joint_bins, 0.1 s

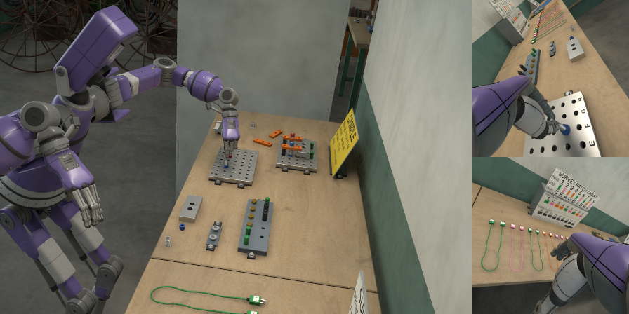R joints 144 93 -76 124 -97 102 -132, 375 -407 318, 0 0 -100, 92 -38 0, 96, tips 15 -12 123, 21 106 124, 4 106 125, -13 107 122. L joints 130 81 -114 89 126 -61 -67, 463 393 86, 0 1 -100, -47 88 1, 0, tips 16 -38 124, 16 -57 125, 7 -45 63, -10 -43 56. Torso joints 425. Base. Camera 939 -1139 954, -24 84 -48, 95 31 7

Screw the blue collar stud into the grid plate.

128 128 128 128 128 127 128 255 128 128 128 128 128 128 128 128 128 128 128 128 126 112 125 108 137 103 88 0 128 128 128 128 128 128 128 128 128 128 128 128 129 128 128 128
